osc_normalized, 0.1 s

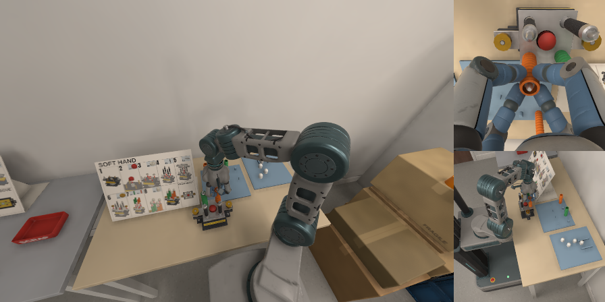R 399 125 186, 0 0 -100, 68 74 0, 18, tips 0 -18 157, 18 0 157, 0 19 156, -19 0 157. Base. Camera 23 149 747, 74 -13 -67, -17 -99 0

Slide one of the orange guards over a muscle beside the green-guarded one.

[0.000, -0.003, -0.017, 0.000, 0.000, 0.000, 0.96, 0.000, 0.000, 0.000, 0.000, 0.000, 0.000, 0.000, 0.000, 0.000, 0.000, 0.000, 0.000, 0.000, 0.000, 0.000]
